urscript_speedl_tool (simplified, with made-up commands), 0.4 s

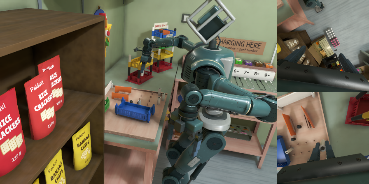R 69 578 1612, -14 99 3, 23 0 97, 18. L 198 536 710, -1 100 1, 64 1 -77, 110. Base. Camera 1580, 3 42 91, 100 -7 0

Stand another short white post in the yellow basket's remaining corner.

right: speedl(in_tool([0.085, 0.212, -0.074, 0.02, -0.01, -0.28]), a=5)
right: rq_move(240)
left: speedl(in_tool([0.000, 0.000, 0.000, 0.00, 0.00, 0.00]), a=5)
left: rq_move(0)
set_base([0.000, 0.000, 0.000])
